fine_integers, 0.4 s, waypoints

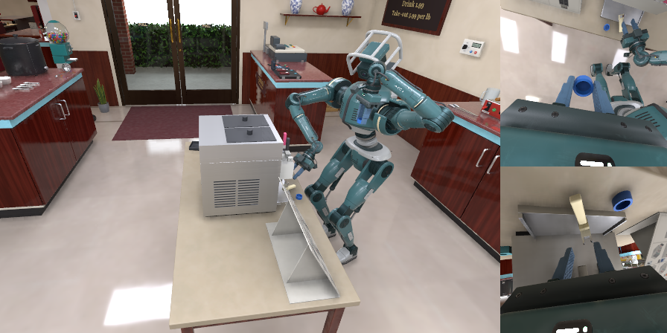R 488 52 97, 78 16 -61, -21 98 -2, 38. L 341 298 496, 5 -2 -100, -26 -97 1, 34. Base. Camera 1251 1161 944, -36 -78 -52, -92 40 3
48784,5201,9655,-2466,22158,973,3775,34117,29827,49622,30978,-4089,871,3380,0,0,0

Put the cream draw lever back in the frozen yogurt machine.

47853,5712,4662,-2572,22191,1219,3775,34119,29825,49619,30978,-4089,868,42,9,2,3
